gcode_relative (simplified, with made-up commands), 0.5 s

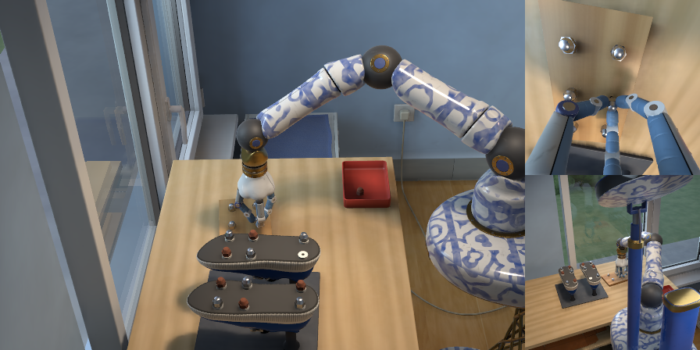R 623 -100 39, 1 0 -100, -96 28 -1, 12, tips 0 -15 146, 12 7 145, -12 7 145. Base. Camera 473 1354 1278, 7 -80 -60, -100 -5 -6

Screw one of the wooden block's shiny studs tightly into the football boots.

G91 G1 X-22.8 Y51.1 Z78.2 A0.0 B-0.2 C8.2 S0.0
